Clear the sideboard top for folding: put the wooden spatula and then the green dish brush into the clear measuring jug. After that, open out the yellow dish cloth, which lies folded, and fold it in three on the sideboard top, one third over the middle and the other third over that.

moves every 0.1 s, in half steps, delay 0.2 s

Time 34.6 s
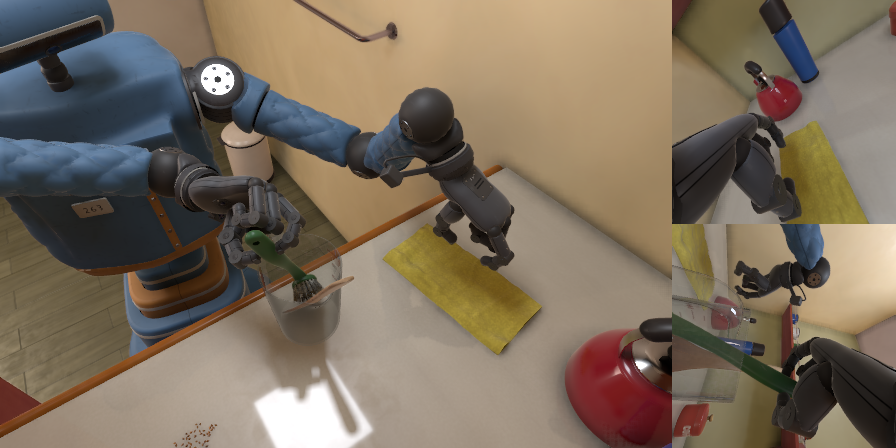C547 R473598329533521408587455520008t517529607i525562608m506545563r486543556e368566343 L543627353502600499421502561028t517484607i527423609m506456575r487460566e507633422

hold
Rt503513495i499487493
Rt501505498i499495498
Rt500499500i500500501
Ri500501500
Rt500498500i500501499
Rt500497500i500501499
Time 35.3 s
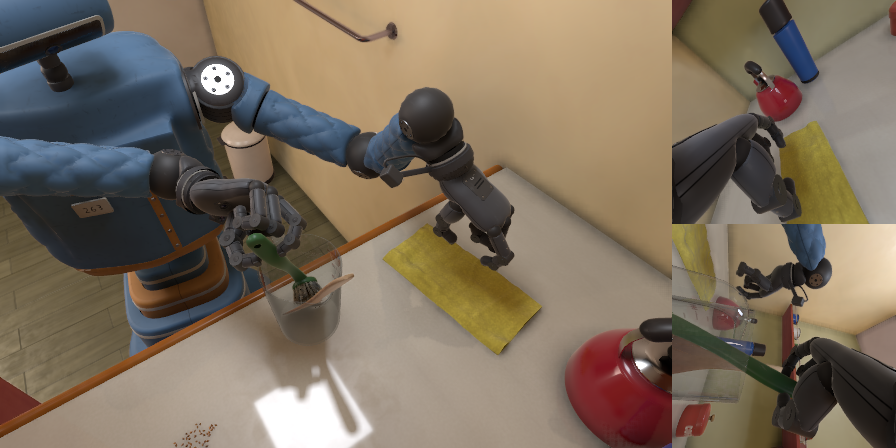C547 R473598329533521408587455520010t517528607i525564610m506545563r486543556e368566343 L543627353502600499421502561028t517484607i527423609m506456575r487460566e507633422

Rt501494501i501506499m500500502r500499502
Rt501488500i501513500m500499506r500499505
Rt500490500i501511500m500498507r500499505
Rt500495500m500499507r500499505
Rm500500505r500499505
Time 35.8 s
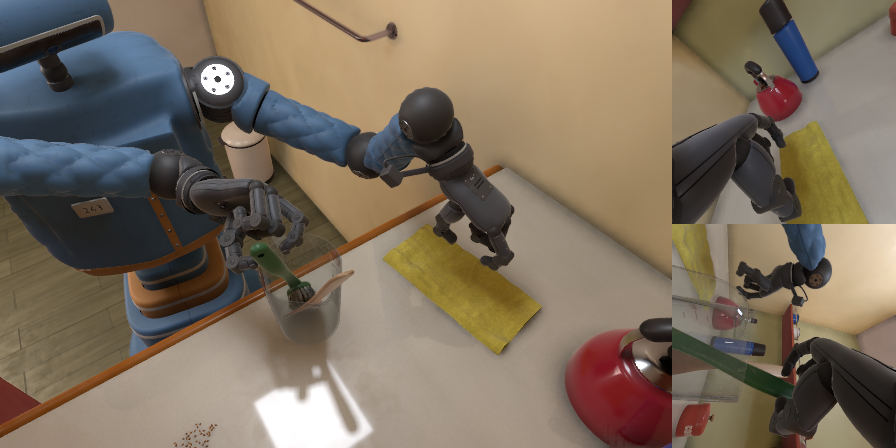C547 R473598329533521408587455520024t518518608i526573609m506544567r487542560e368566343 L543627353502600499421502561028t517484607i527423609m506456575r487460566e507633422

Rm500501504r500499504
Rr500499503
hold
hold
hold
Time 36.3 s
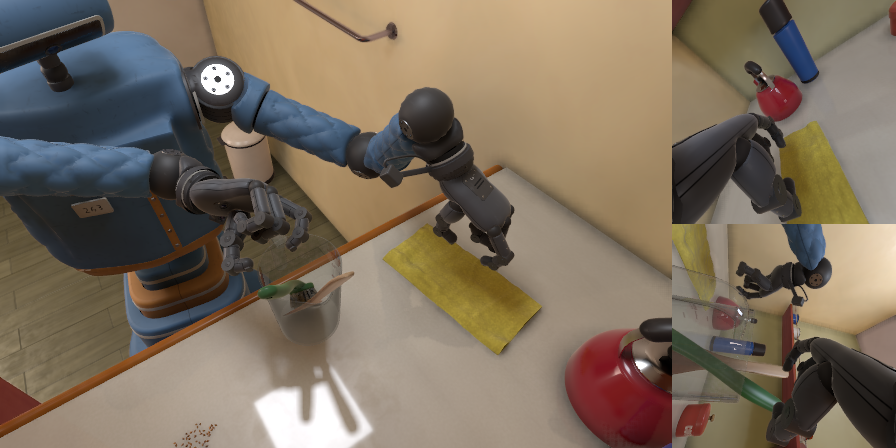C547 R473598329532521408587455520028t517516608i527577609m506544575r487540566e368566343 L543627353502600499421502561028t517484607i527423609m506456575r487460566e507633422

R496496505
R492490514e500508494
R487480529e498512489
R479470544e494510487
R473462556502500501500e497510490
R463454559513506500500e493498495
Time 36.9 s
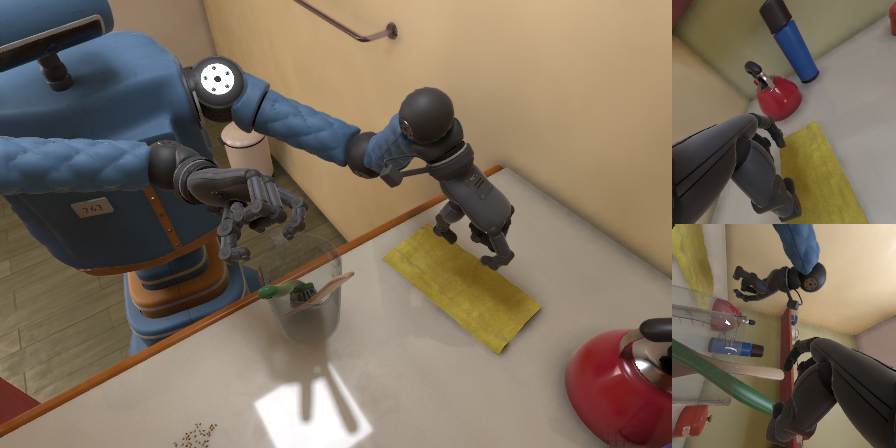C547 R471595335533522408587455520028t517516608i527577609m506544575r487540566e367567342 L543627353502600499421502561028t517484607i527423609m506456575r487460566e507633422

R455452551524510498500
R449456539534514500500e485472507
R447462523542518501500e476458512
R446466512545520500500e470448518
R448468508547520501500e465448519
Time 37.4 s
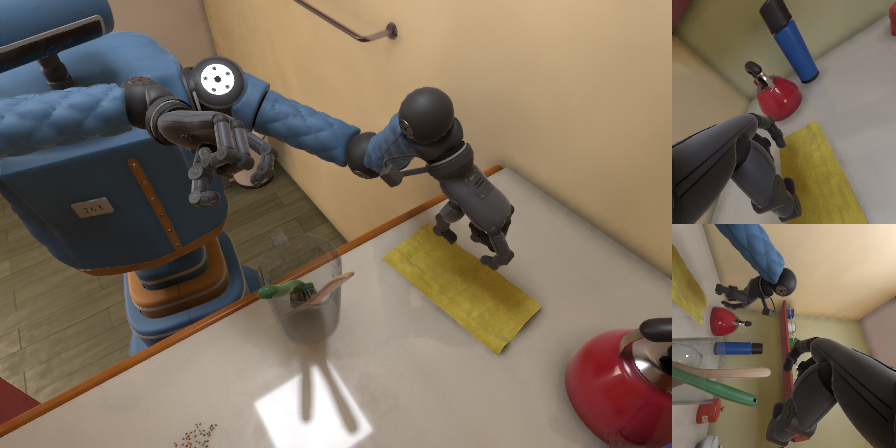C547 R460585346523544413588453500028t517516608i527577609m506544575r487540566e363561343 L543627353502600499421502561028t517484607i527423609m506456575r487460566e507633422

R450472507547520501500e462454516
R451472505547520501500e461456518
R451472505547520501500e459460517
R451472505547520501500e459466512
R449474504547520501500e467482498
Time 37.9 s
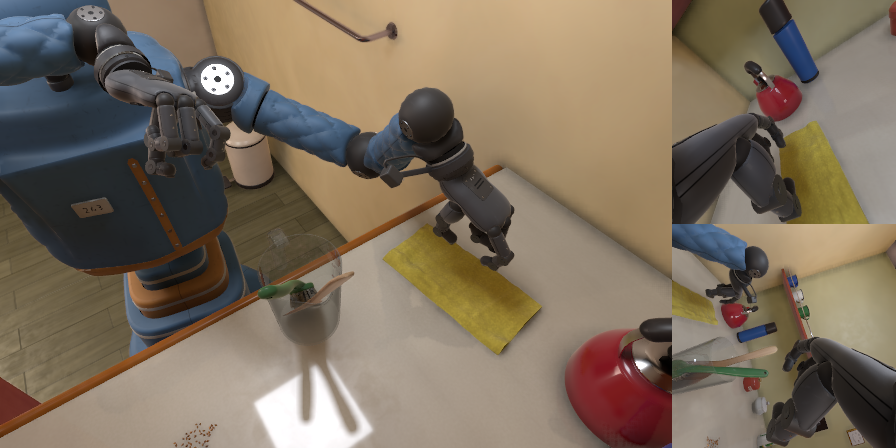C547 R446579349509577437585461464028t517516608i527577609m506544575r487540566e352548348 L543627353502600499421502561028t517484607i527423609m506456575r487460566e507633422

R449474504547520501500
R450476503547520501500
R448476502545520500500
R448476502542518501500
R452478503540516500500
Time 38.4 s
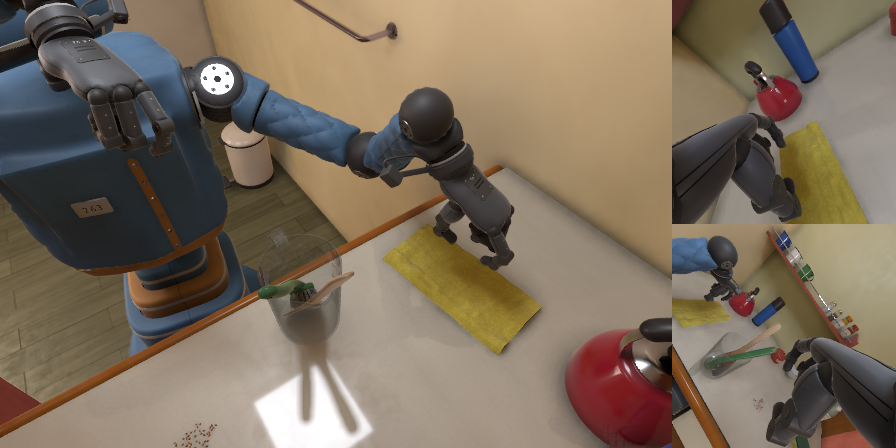C547 R433573351501597475575483436028t517516608i527577609m506544575r487540566e343546345 L543627353502600499421502561028t517484607i527423609m506456575r487460566e507633422

R463482503532512501500
R473488503519508501500
R486494503508504501500
hold
R497498501500500500500
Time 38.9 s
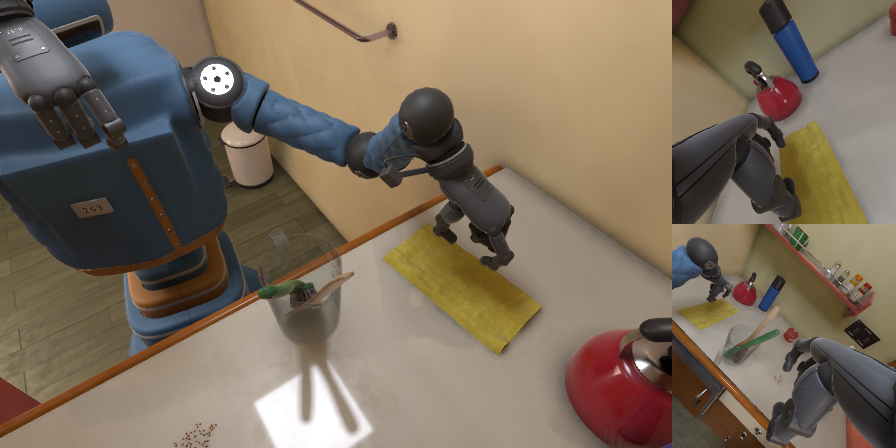C547 R425570352500600500568500427028t517516608i527577609m506544575r487540566e339547341 L543627353502600499421502561028t517484607i527423609m506456575r487460566e507633422

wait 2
Lt500502503i500497505m500500504r500500501
Lt500509512i501487513m500498520r500501513
Lt500519515i502477514m500471543r500489539
Lt500525510i502476508m500445543r497453552
Li501486501m500448525r495436538
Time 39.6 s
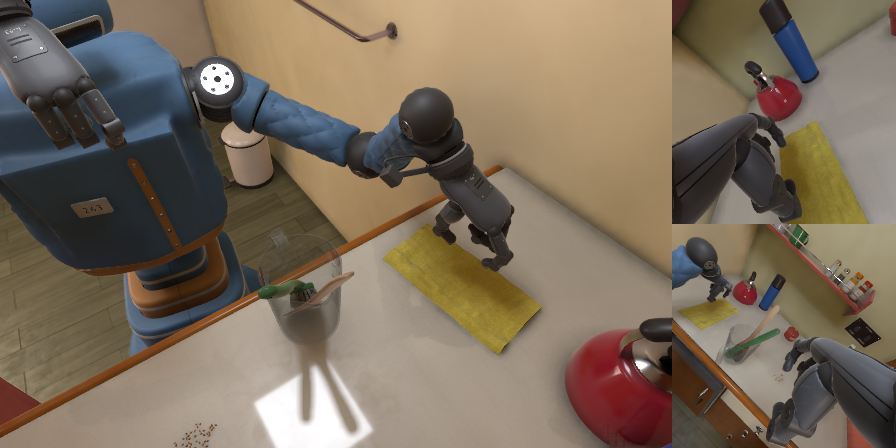C547 R425570352500600500568500427028t517516608i527577609m506544575r487540566e339547341 L543627353502600499421502561038t517490616i527414620m506456589r487462575e507633422

Lm500464505r496453514
Lt500504499i500499500m500484500r498478499
Lm500492500r499489498
L497498501t500498501i499505502m500504500r500499499
L497506503500496500500t500496501i500504501m500504499r500504499
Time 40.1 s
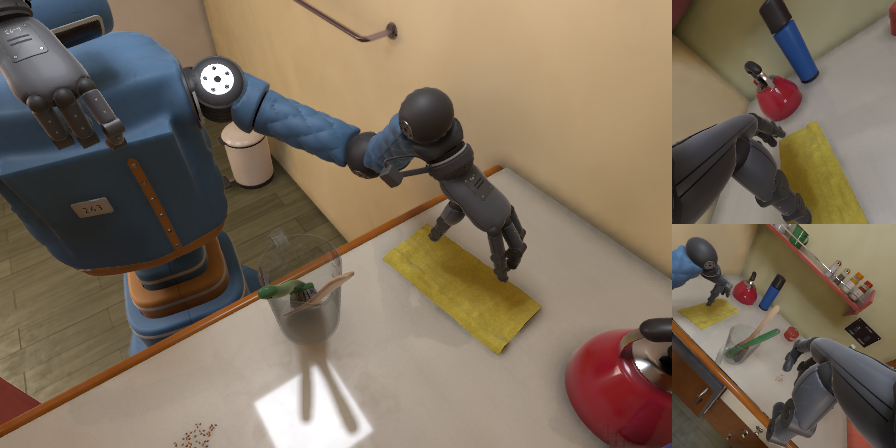C547 R425570352500600500568500427028t517516608i527577609m506544575r487540566e339547341 L543627353502600499421502561096t517512622i529394623m506395625r483399622e507633422

L497518503500492500500t500495502i500504501m500504500r500504500
L497530503500486500500t500494501i500505500m500504500r500503500
L499540504500482500500
L498544506500482500500t500499500i500501500m500501500
L498542506500484500500t500493501i500503501m500502500
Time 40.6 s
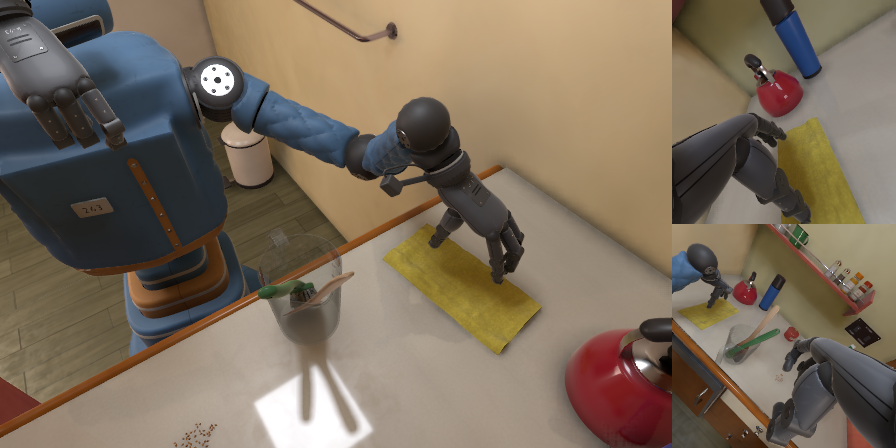C547 R425570352500600500568500427028t517516608i527577609m506544575r487540566e339547341 L543632354502600499416502555088t517506624i528402625m506400625r483401621e505637424

L497534503500488500500t500499500i500501500m500501500
L497526501
L497520501i500499499
L499516502
L504508506i500499500
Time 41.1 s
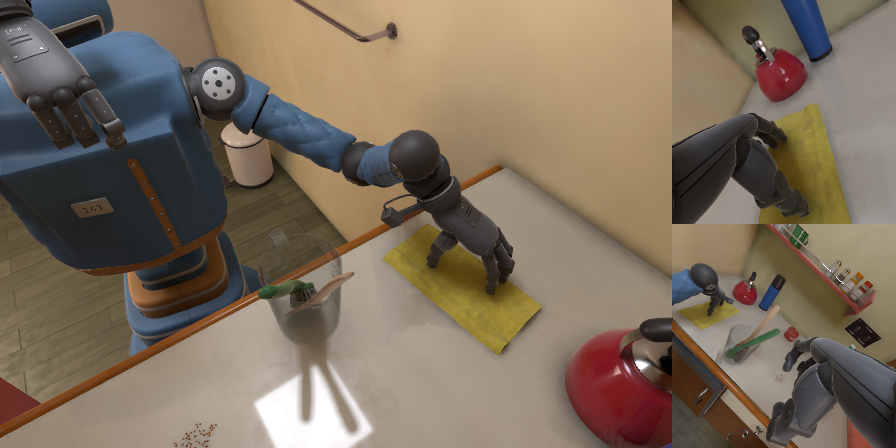C547 R425570352500600500568500427028t517516608i527577609m506544575r487540566e339547341 L543643354502600499411502546084t517503624i528404625m506402624r483402621e503642426

L512500513500502500500
L520500520500504500500
L527500525500506500500
L527500525
L522500521500504500500t499500500
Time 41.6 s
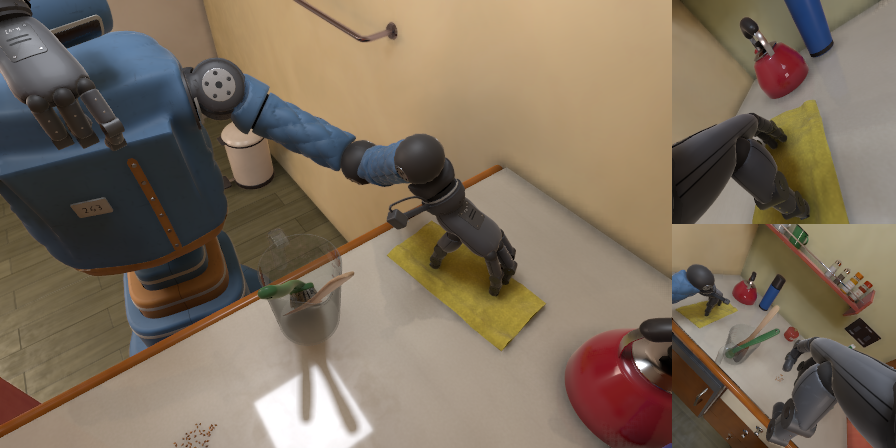C547 R425570352500600500568500427028t517516608i527577609m506544575r487540566e339547341 L547644357502600499412502547085t517504624i528402625m506402624r483402621e504642430

L512500513
hold
hold
Lt500499500
hold
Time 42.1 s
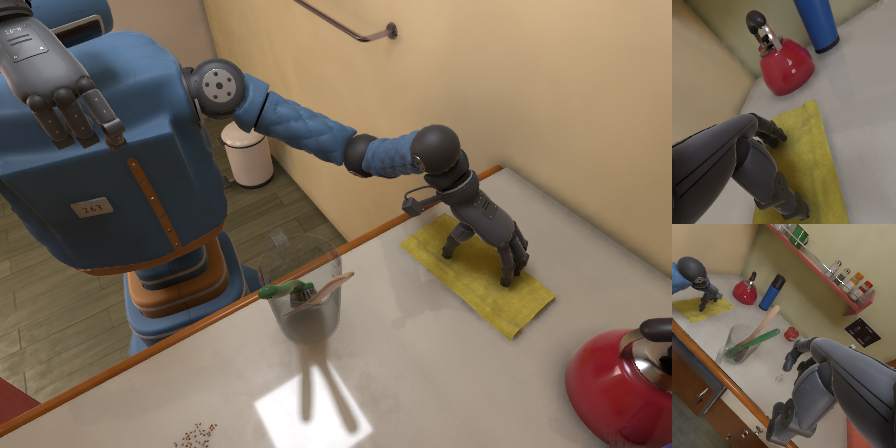C547 R425570352500600500568500427028t517516608i527577609m506544575r487540566e339547341 L551644360502600499413502550086t517505623i528402625m506403624r483402621e505642432

L505500508500502500500
L516500515
L526500522500504500500
L534500530500506500500m500499501
L537500533500508500500
L537500533500508500500
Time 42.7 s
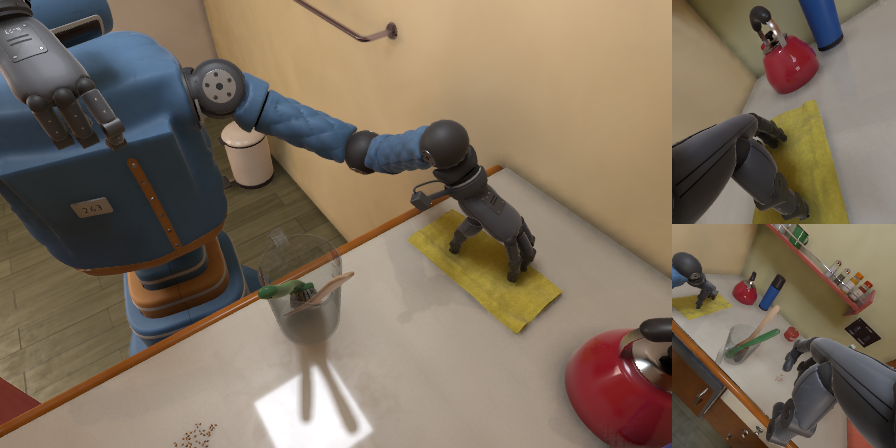C547 R425570352500600500568500427028t517516608i527577609m506544575r487540566e339547341 L557644365501600499415502552086t517504623i528402625m506402625r483402621e506640436

L535500532502506501500t500499500
L532500529502504501500
L524500522500504500500
L515498516
L507490509m500501500
